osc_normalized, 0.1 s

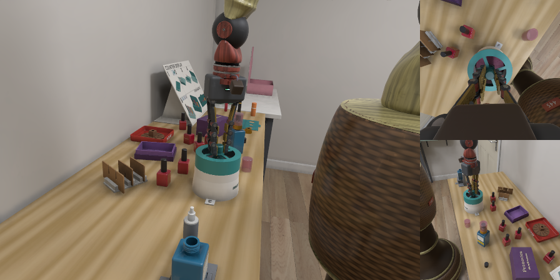R 434 83 129, 1 0 -100, -62 -79 0, 21. Base. Camera 93 646 382, 52 -78 -34, -82 -57 7

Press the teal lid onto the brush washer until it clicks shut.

[0.000, 0.000, 0.000, -0.004, 0.001, 0.003, 0.31, 0.000, 0.000, 0.000]
